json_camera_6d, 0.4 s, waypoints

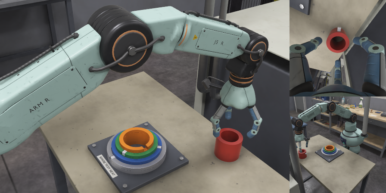R 247 86 930, 0 83 56, 88 -26 39, 89, tips 0 -53 147, 46 26 147, -45 26 147. Camera 1539, 0 -83 -55
{"arm": {"position": [0.247, 0.086, 0.930], "rotation": [-0.469, -0.491, 0.734, 0.883, -0.263, 0.389], "gripper": 0.089, "thumb": [0.000, -0.053, 0.147], "index": [0.046, 0.026, 0.147], "middle": [-0.045, 0.026, 0.147]}}

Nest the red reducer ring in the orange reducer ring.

{"arm": {"position": [0.248, 0.088, 0.933], "rotation": [-0.472, -0.489, 0.734, 0.882, -0.269, 0.388], "gripper": 0.091, "thumb": [0.000, -0.053, 0.147], "index": [0.047, 0.026, 0.147], "middle": [-0.046, 0.026, 0.147]}}
